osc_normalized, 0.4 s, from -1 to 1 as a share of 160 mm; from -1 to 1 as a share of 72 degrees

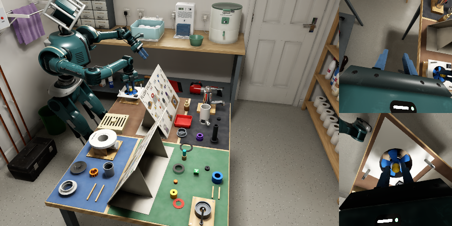R 450 -37 83, 1 -1 -100, 69 72 0, 30. L 488 245 208, 66 -3 -75, -5 -100 0, 41. Base. Camera 1012 -1460 957, -16 80 -58, 98 20 0

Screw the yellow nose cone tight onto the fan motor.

[0.000, -0.001, -0.003, 0.001, 0.013, 0.712, 0.45, 0.000, 0.000, 0.000, 0.000, 0.000, 0.000, 0.26, 0.000, 0.000, 0.000]
